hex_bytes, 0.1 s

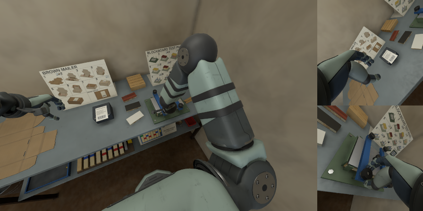R 45 590 404, 1 100 0, 2 0 100, 31, tips 3 19 103, 21 62 106, 5 64 105, -8 36 47. L -390 346 227, 0 100 1, 23 1 -97, 36, tips 12 -15 104, 20 -63 105, 6 -63 105, -8 -34 55. Base. Head -23 53. Camera 694, 0 80 60, 100 0 0

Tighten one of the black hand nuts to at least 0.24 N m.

8008008008008008006AE8178068078008008008008008008007F88118008008008008008008FC800800800800800800800800800800800800800800800800800
